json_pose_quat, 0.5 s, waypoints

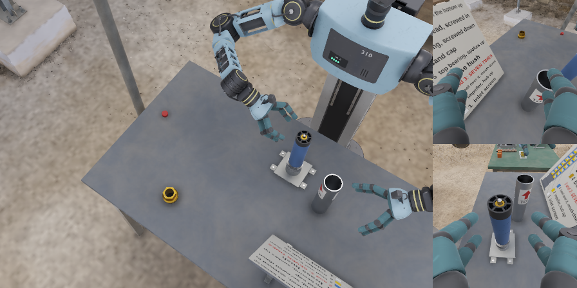R 392 -68 287, -6 86 -50, 100 7 0, 72, tips 19 -44 131, 19 44 131, -19 44 131, -19 -44 131. L 502 262 302, 50 -71 -50, -82 -57 0, 112, tips 19 66 131, 19 -66 131, -19 -66 131, -19 66 131. Base. Camera 1036 175 1477, -35 -29 -89, -59 81 -3
{"right": {"position": [0.392, -0.068, 0.287], "rotation": [0.365, -0.589, -0.635, -0.341], "gripper": 0.072, "thumb": [0.019, -0.044, 0.131], "index": [0.019, 0.044, 0.131], "middle": [-0.019, 0.044, 0.131], "ring": [-0.019, -0.044, 0.131]}, "left": {"position": [0.502, 0.262, 0.302], "rotation": [0.232, 0.769, -0.399, 0.443], "gripper": 0.112, "thumb": [0.019, 0.066, 0.131], "index": [0.019, -0.066, 0.131], "middle": [-0.019, -0.066, 0.131], "ring": [-0.019, 0.066, 0.131]}, "base": [0.000, 0.000, 0.000]}

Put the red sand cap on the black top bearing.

{"right": {"position": [0.483, -0.227, 0.233], "rotation": [0.253, -0.748, -0.438, -0.430], "thumb": [0.019, -0.043, 0.131], "index": [0.019, 0.043, 0.131]}, "left": {"rotation": [0.231, 0.769, -0.399, 0.442]}}
